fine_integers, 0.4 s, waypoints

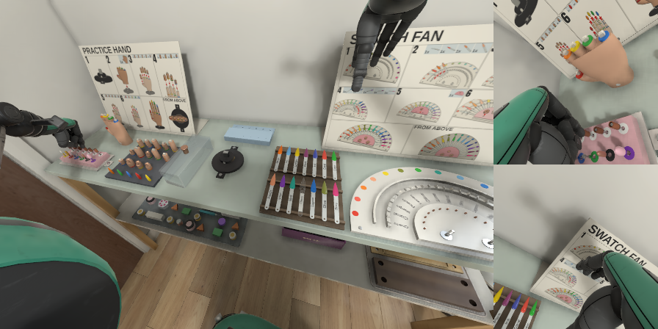R 601 2 257, 0 0 -100, 100 0 0, 96, tips 15 -12 123, 21 106 124, 4 106 125, -13 107 122, -28 104 102. L 374 779 62, 1 21 -98, -88 -45 -10, 0, tips 21 -44 80, 17 -49 125, 6 -44 75, -10 -40 67, -22 -39 60. Camera 180 34 403, 61 35 -71, 40 -91 -10
60051,155,25731,-22203,-22205,-33,9600,1496,-1202,12307,2110,10563,12424,395,10632,12533,-1254,10667,12163,-2815,10435,10223,37391,77886,6213,-25302,15285,1506,0,2083,-4425,8019,1696,-4911,12494,601,-4359,7456,-1031,-4011,6654,-2233,-3896,6004

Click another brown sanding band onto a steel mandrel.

60168,396,25672,-22227,-22194,8,9600,1492,-1200,12307,2113,10562,12425,393,10631,12533,-1256,10666,12164,-2816,10434,10224,37235,77969,6658,-25497,15413,1597,0,2080,-4436,8025,1704,-4773,12482,602,-4402,7421,-954,-4041,6731,-2175,-3819,6073
